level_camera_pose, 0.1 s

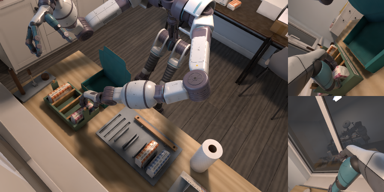R -292 641 691, 57 56 -61, -66 -13 -74, 119, tips 21 -14 152, 30 130 154, 6 130 155. L -210 1148 717, -31 93 -21, 75 10 -65, 29, tips 22 -33 153, 34 -83 154, 9 -83 155. Camera 1230, 9 81 58, 99 -11 0
R427660423557556439434487426119t500500500i500500500m500500500 L448787429469593479575510435029t500500500i500500500m500500500

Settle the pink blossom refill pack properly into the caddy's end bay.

L448787429470593479575510435051t500512500i500488500m500488500
